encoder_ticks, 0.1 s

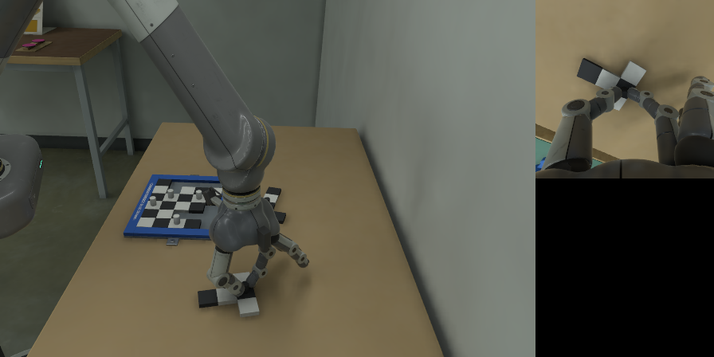R joints 15 33 -19 111 8 44 -77, 507 -254 35, 3 1 -100, 94 34 4, 7, tips 0 -17 175, 30 112 167, 0 14 177, -30 113 166. Torso joints 755. Base. Camera 343 -804 588, 29 81 -51, 94 -33 3
2221,2423,1837,3308,2136,2550,1170,7,0,-17,175,30,112,167,0,14,177,-30,113,166,755,0,0,2048

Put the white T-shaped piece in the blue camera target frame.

2219,2418,1835,3308,2131,2555,1171,0,0,2,166,30,109,169,0,-17,161,-30,104,171,755,0,0,2048
